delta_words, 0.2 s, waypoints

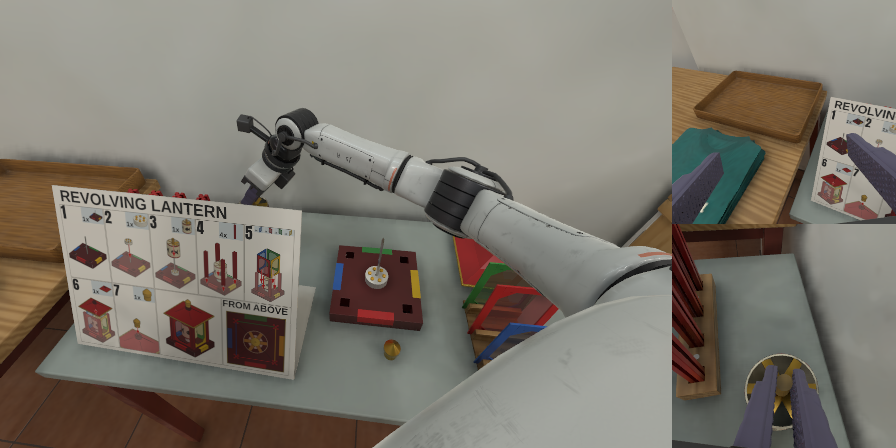R -207 445 547, -54 81 24, 41 0 91, 15. L -490 140 93, -27 53 80, 94 -4 35, 128. Base. Head -30 44. Camera 551, 0 69 72, 100 0 0

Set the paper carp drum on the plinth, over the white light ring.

R right 2 up 6 near 1 tipaway 0 close 4 B500500500 E501500
